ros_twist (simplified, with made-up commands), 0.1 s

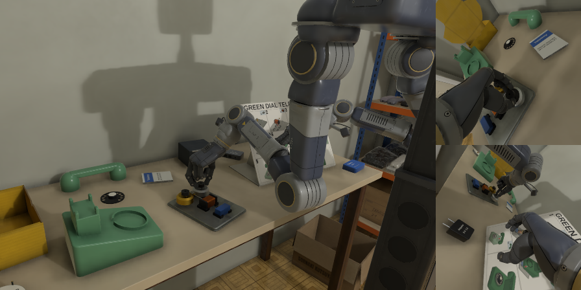R 331 -41 113, 30 20 -93, 36 88 30, 63, tips 14 7 125, 24 85 125, 6 86 126, -9 40 66, -21 39 59. L 400 274 55, 0 0 -100, -27 -96 0, 21, tips 15 -29 124, 24 -65 125, 6 -65 125, -10 -40 66, -22 -39 59. Base. Camera -301 748 489, 75 -57 -34, -59 -81 5

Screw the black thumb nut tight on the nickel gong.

right_twist: {linear: {x: 0.000, y: 0.000, z: 0.000}, angular: {x: 0.00, y: 0.00, z: 0.00}}
right_gripper: {position: 0.063}
right_thumb: {thumb_x: 0.000, thumb_y: 0.000, thumb_z: 0.000}
right_index: {index_x: 0.000, index_y: 0.000, index_z: 0.000}
right_middle: {middle_x: 0.000, middle_y: 0.000, middle_z: 0.000}
right_ring: {ring_x: 0.000, ring_y: 0.000, ring_z: 0.000}
right_little: {little_x: 0.000, little_y: 0.000, little_z: 0.000}
left_twist: {linear: {x: -0.001, y: 0.000, z: -0.003}, angular: {x: 0.01, y: -0.01, z: -1.16}}
left_gripper: {position: 0.020}
left_thumb: {thumb_x: 0.005, thumb_y: -0.015, thumb_z: -0.009}
left_index: {index_x: 0.000, index_y: 0.000, index_z: 0.000}
left_middle: {middle_x: 0.000, middle_y: 0.000, middle_z: 0.000}
left_ring: {ring_x: 0.000, ring_y: 0.000, ring_z: 0.000}
left_little: {little_x: 0.000, little_y: 0.000, little_z: 0.000}
cmd_vel: {linear: {x: 0.000, y: 0.000}, angular: {z: 0.00}}
